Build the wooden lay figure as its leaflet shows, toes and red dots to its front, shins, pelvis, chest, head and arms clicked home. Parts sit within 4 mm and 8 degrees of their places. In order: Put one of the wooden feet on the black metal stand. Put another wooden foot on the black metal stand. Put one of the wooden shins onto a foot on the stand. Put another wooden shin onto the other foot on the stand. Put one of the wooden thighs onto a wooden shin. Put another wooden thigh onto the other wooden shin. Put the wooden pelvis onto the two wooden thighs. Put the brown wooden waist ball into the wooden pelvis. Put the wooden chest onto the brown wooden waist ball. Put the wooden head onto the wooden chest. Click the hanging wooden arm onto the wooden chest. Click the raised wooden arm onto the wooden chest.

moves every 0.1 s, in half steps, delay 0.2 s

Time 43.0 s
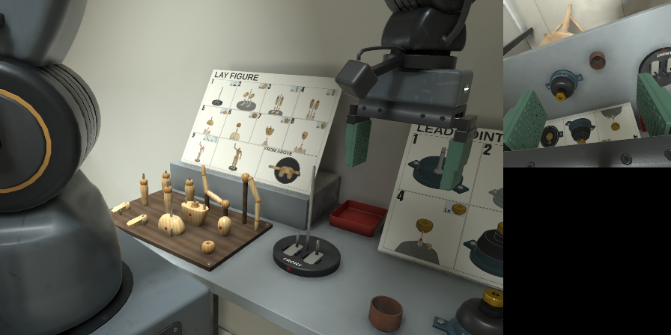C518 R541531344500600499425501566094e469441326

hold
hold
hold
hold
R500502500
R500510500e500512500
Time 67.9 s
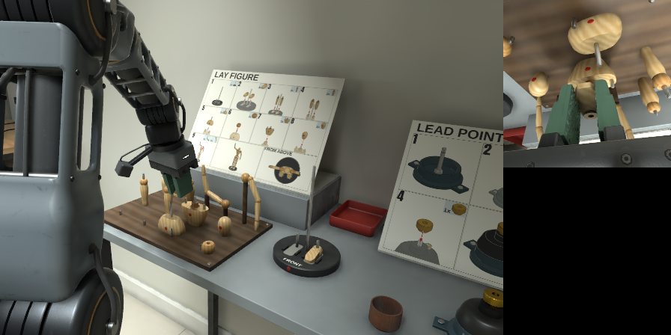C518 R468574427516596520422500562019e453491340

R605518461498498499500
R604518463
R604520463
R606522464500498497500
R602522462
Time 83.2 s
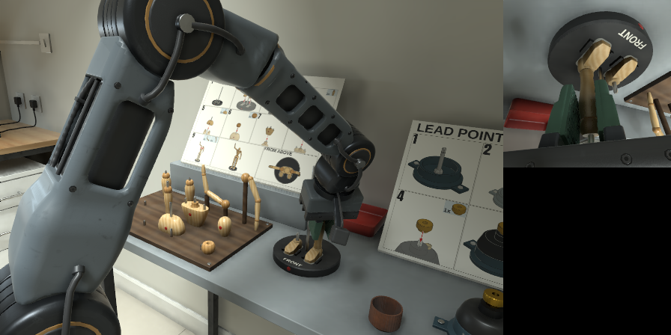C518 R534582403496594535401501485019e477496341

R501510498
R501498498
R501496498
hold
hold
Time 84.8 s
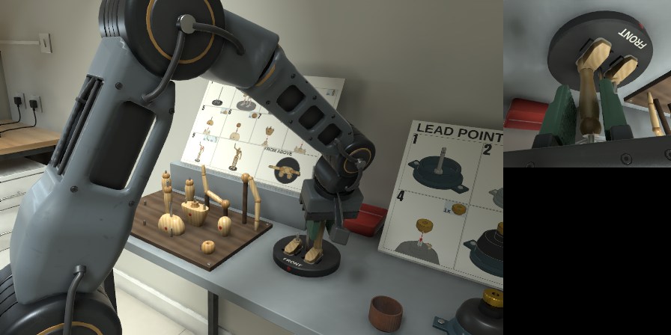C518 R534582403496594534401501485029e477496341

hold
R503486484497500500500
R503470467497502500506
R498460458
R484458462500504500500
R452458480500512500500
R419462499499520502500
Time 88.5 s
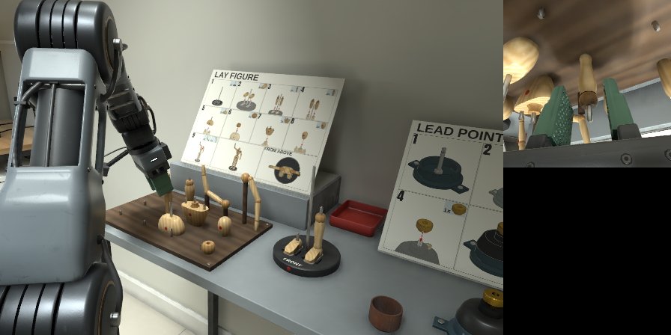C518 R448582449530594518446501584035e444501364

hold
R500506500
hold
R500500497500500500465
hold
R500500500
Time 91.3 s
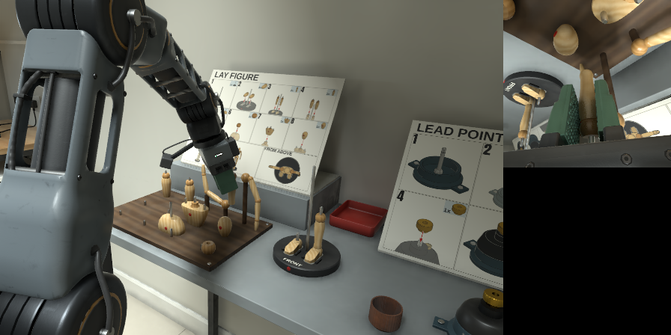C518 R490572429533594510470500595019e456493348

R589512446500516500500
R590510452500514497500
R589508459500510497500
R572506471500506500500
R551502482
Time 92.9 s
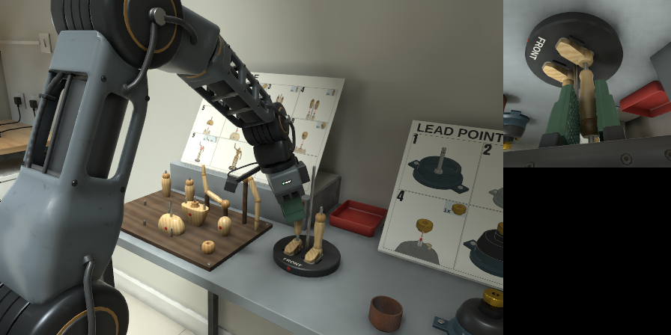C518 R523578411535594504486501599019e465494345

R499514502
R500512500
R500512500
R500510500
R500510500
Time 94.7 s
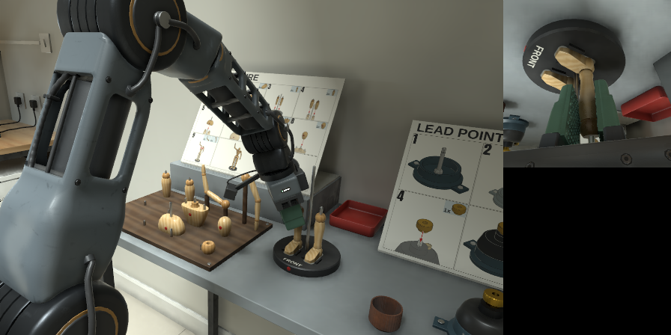C518 R523582411536593504486501599019e466494347

hold
hold
R500510500
R500498500
R500496500
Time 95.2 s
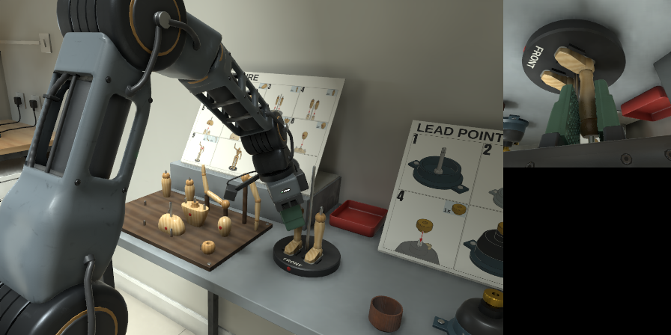C518 R523582411536593505486501599019e466494347

hold
hold
R500500500
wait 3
R500500500500500500510
hold
hold
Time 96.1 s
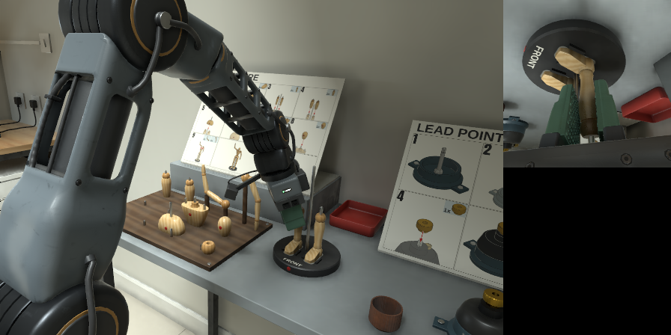C518 R523582411534594505486500599019e466494347

hold
hold
hold
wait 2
R484486497
R467472497498498499511
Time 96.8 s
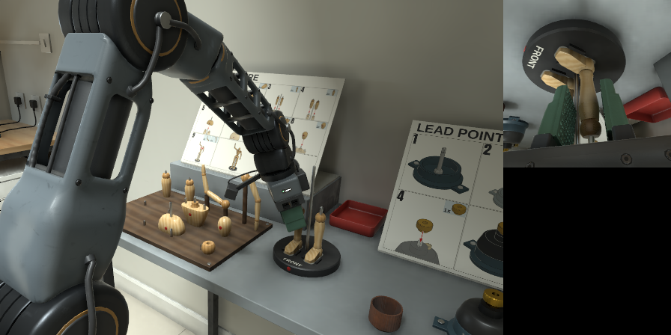C518 R523582411534594505486500599029e466494347

R452466500
R443470511500494500500
R428476529500490500500
R413484545500486500500
R407490556499484502500
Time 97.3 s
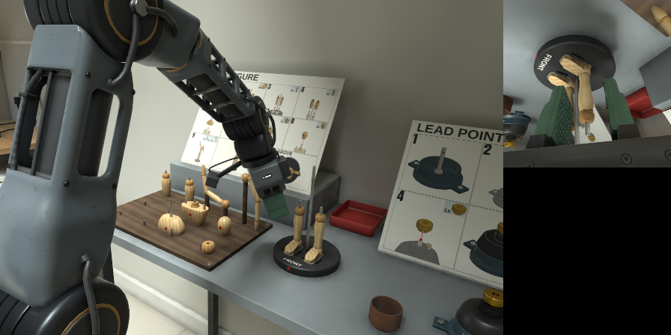C518 R510574414535593506482501598040e460492342

R407494559500484500500
R408498560500484500500
R407498561502484501500
R407500561500486503500
R407502564500486503500
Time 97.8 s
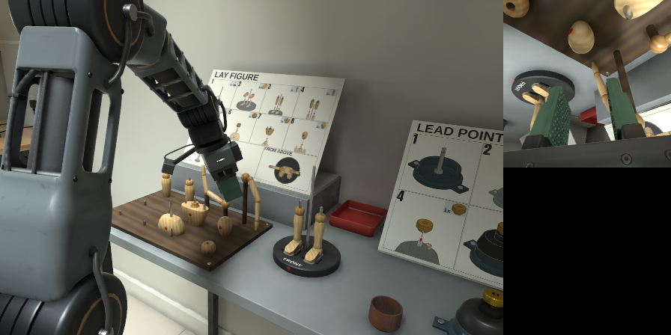C518 R485572429534593511468501595040e455493347

R409506566500486500500
R412506568500486500500
R412506568500484500500
R414508569502482501500
R415510571502482501500
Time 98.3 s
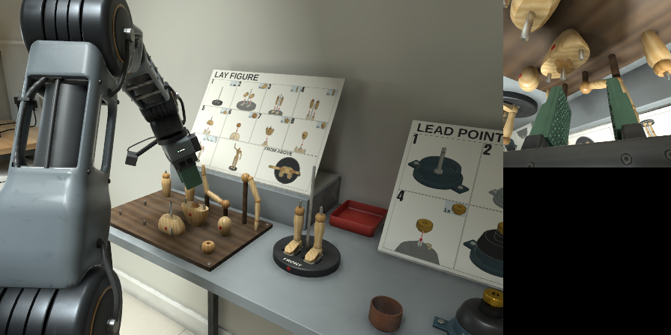C518 R462573447532593514456501590040e449499360

R418510573502482501500
R422512576502480501500
R427514575500480500500
R446516561500486500500
R467516545502492501500
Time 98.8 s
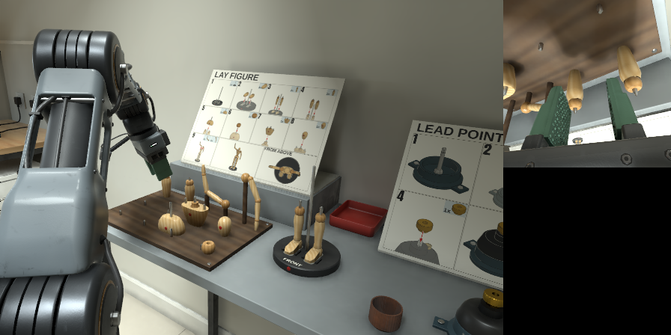C518 R440576466529594520442501581040e440511375

R487508523502496501500
R498504509
hold
hold
hold
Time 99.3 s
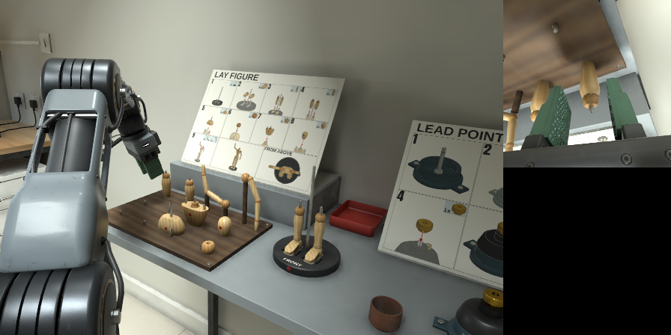C518 R436578473528594521439501579040e438517380

hold
R506502502500492500500
R513504506500484500500
R521510512500478500500
R523516516500474500500
R520530513500478500500
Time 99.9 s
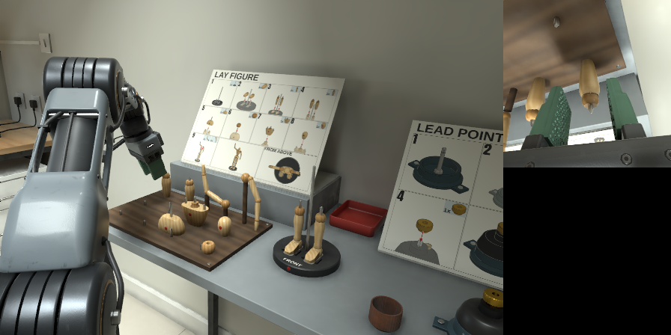C518 R439579474526594524431501572040e440516380

R514540508500488500500
R505540504
R500530503502498501500
R500516500
R501506498500500500500
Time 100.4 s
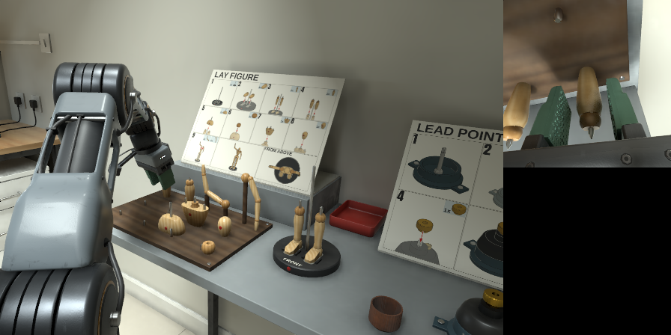C518 R441587476523594526424501565040e441518382

hold
R500498500500500500460
hold
hold
hold
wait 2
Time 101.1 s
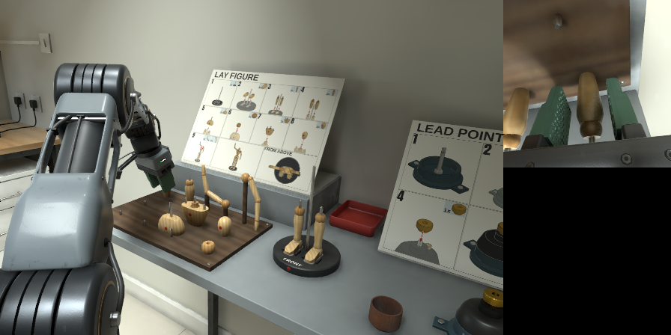C518 R442589476523594527423501564036e441518382

hold
hold
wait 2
R500480500
R501458498
R510442488
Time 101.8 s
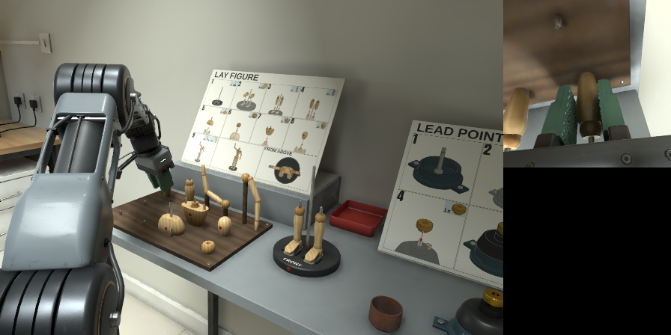C518 R442587476523594527423501564024e441518382

R521440473
R540442450
R555446431500496500500
R567454420500494500500
R569462417498492499500
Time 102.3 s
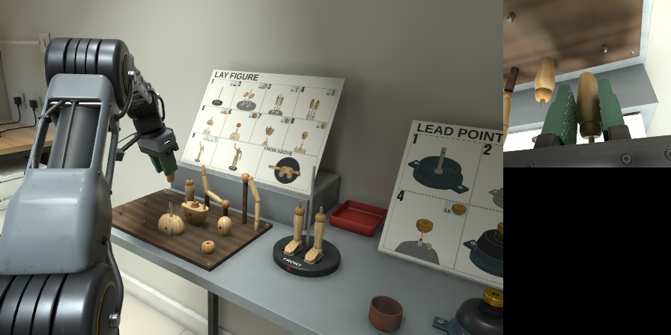C518 R449573466522594527422500563024e445506371

R570470415497490500500
R573472415497488500500
R575476416498484499500
R575480416498482499500
R578484416500482500500
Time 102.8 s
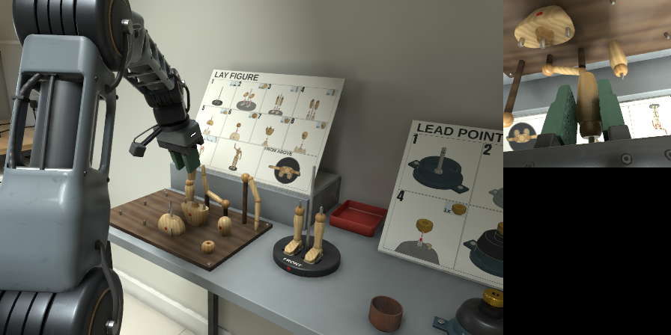C518 R468564444520594529416501555024e452493349

R579488417500480500500
R579490420498478499500
R581492421498476499500
R584494424498474499500
R586494425498472499500
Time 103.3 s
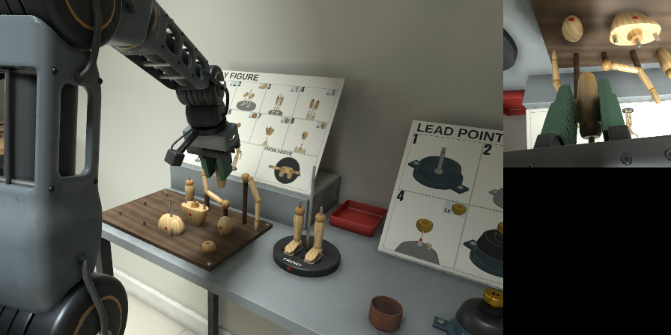C518 R488561422514594532407501537024e454489330

R589496430498470499500
R591498434500468500500
R598498442499466502500
R603496452498464499500
R606496470498464499500
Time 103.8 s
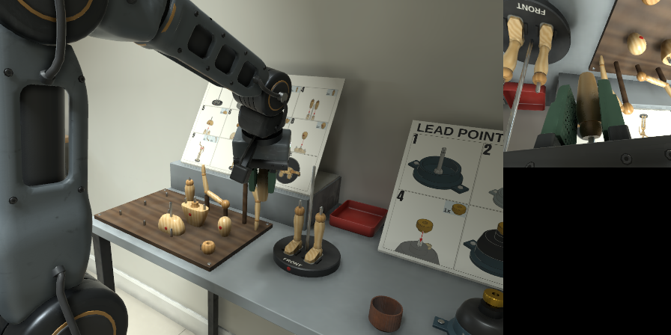C518 R511560404504594534400500510024e455489327

R602494487498468499500
R583496508500478500500
R555498521500488500500
R527498517
hold
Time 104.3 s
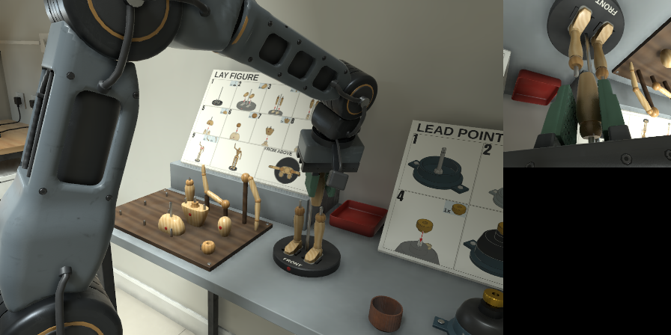C518 R532559401495594533401500486024e468491334

hold
hold
R499502502
R499504502
R500510500
R500512500
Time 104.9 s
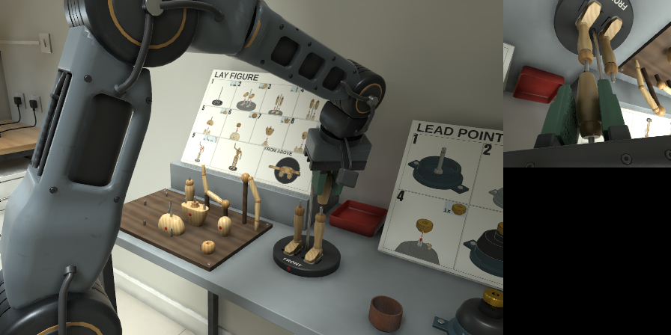C518 R534559402495594533401500485024e471493337

R500512500
R498510499
R498510499
R500512500
R500514500
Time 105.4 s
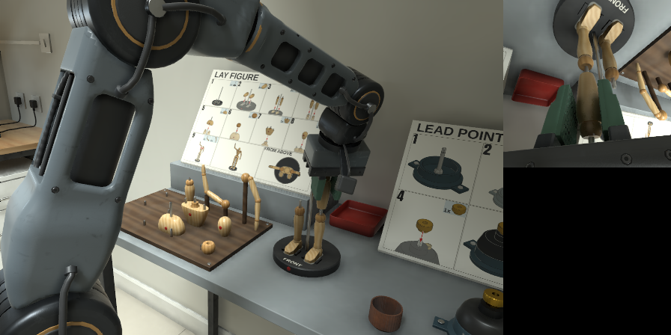C518 R534562402495594533401500486024e471493337

R500512500
R500510500
R500512500
R500510500
hold
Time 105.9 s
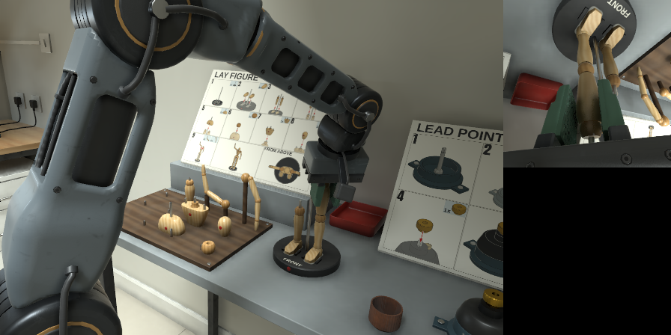C518 R534565402495594533401500485024e472493337

hold
R500500500
hold
R500500500500500500500
hold
hold
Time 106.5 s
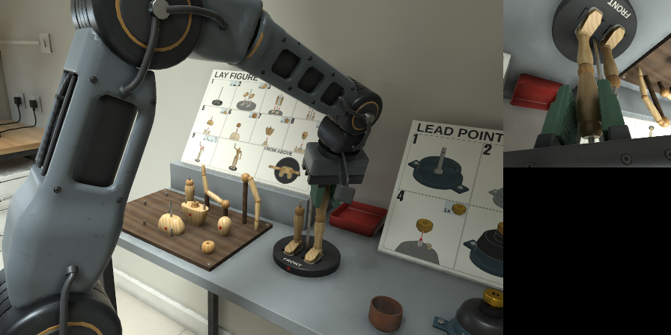C518 R534565402495594533401500485024e472493337

hold
R500500500500500500510
hold
hold
hold
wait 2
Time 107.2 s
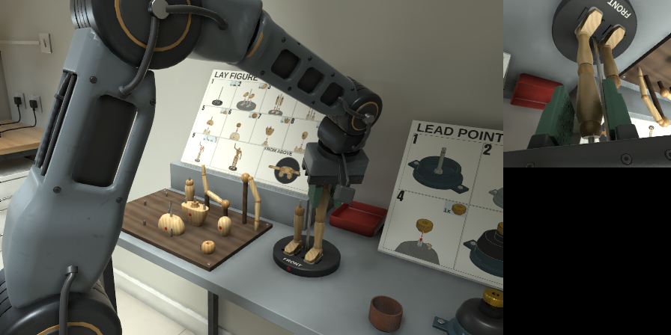C518 R534565402495594534401500485034e472493337

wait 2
R503488484
R504474470498502499506
R498460460498504499500
R483456466500508500500
R454456487500520500500
R424462511500532500500
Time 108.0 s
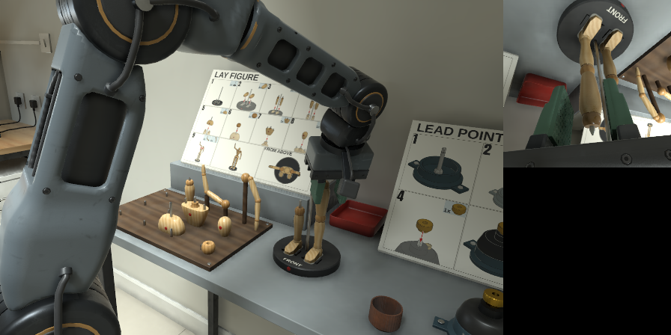C518 R534559396497594533401501488040e467491333

R409480537500536500500
R408498551500536500500
R413514561499532502500
R415524565502530501500
R421530567502528501500
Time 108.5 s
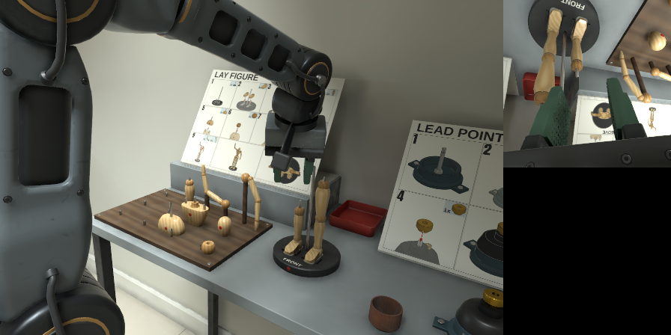C518 R514554403507594533401502516040e454489326

R419534569502528501500
R422534571500526500500
R422536571500526500500
R422534571502524501500
R422534571502524501500
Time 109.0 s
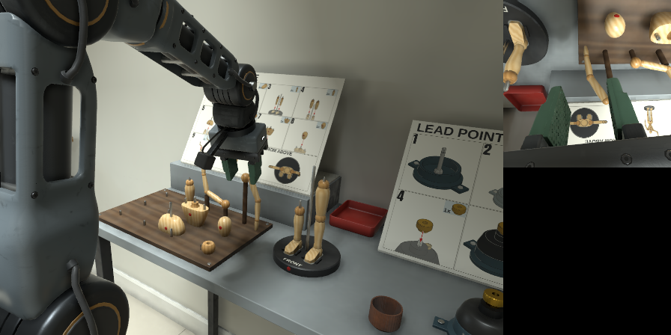C518 R493562421516594530409502541040e455489333

R424532572502524501500
R424530572500524500500
R421528573500524500500
R421528573502522501500
R426530574502520501500
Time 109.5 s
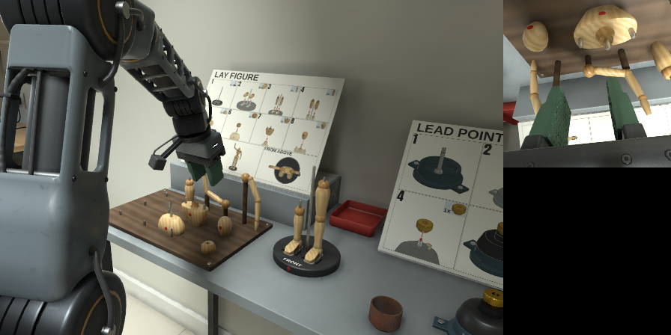C518 R473570441522594527420502560040e453494351

R434532570500518500500
R451532558500512500500
R470528540
R487516520502502501500
hold
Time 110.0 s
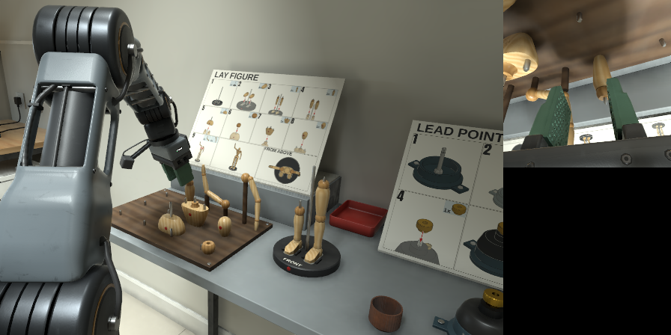C518 R456577458526594523431502572040e447504368

hold
hold
hold
hold
R506498505500506500500
R511498512500514500500
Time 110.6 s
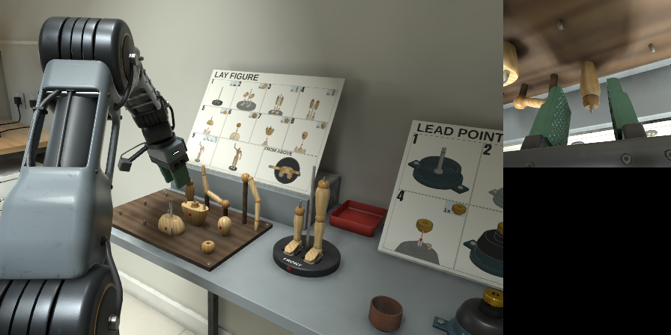C518 R455579460526594524431501572040e447504368

R518504519500524500500
R519514521500528500500
R515532517500522500500
R508546509500512500500
R505544504
